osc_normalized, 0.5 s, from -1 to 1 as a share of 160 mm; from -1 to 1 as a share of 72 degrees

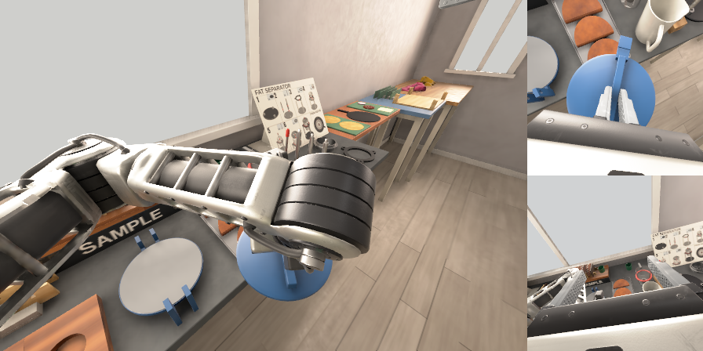R 332 -149 471, 76 62 -18, 63 -77 -2, 110. L 332 -46 155, 50 3 -87, 5 -100 0, 14. Base. Head -2 36. Camera 129 -3 434, 81 -3 -58, -4 -100 0

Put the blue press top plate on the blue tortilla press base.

[0.000, 0.000, 0.000, 0.000, 0.000, 0.000, -1.00, 0.000, 0.000, 0.000, 0.000, 0.000, 0.000, 1.00, 0.000, 0.000, 0.245, 0.000, 0.000]
